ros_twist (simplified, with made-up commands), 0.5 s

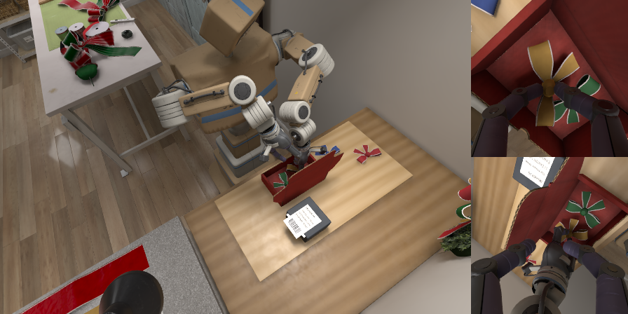R 479 -47 1147, 32 29 -90, -81 -40 -42, 32, tips 0 -25 146, 0 24 147. L 462 42 963, 12 2 -99, 79 -60 8, 11, tips 0 13 146, 0 -15 146. Base. Camera 761 -332 1827, -49 18 -85, 51 85 -12

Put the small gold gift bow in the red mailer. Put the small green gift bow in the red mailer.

right_twist: {linear: {x: 0.082, y: -0.015, z: 0.065}, angular: {x: 0.36, y: 0.11, z: -0.54}}
right_gripper: {position: 0.033}
right_thumb: {thumb_x: 0.000, thumb_y: 0.000, thumb_z: 0.000}
right_index: {index_x: 0.000, index_y: 0.000, index_z: 0.000}
left_twist: {linear: {x: 0.012, y: 0.000, z: -0.067}, angular: {x: 0.01, y: -0.02, z: 0.18}}
left_gripper: {position: 0.001}
left_thumb: {thumb_x: 0.000, thumb_y: 0.000, thumb_z: 0.000}
left_index: {index_x: 0.000, index_y: 0.000, index_z: 0.000}
cmd_vel: {linear: {x: 0.000, y: 0.000}, angular: {z: 0.000}}
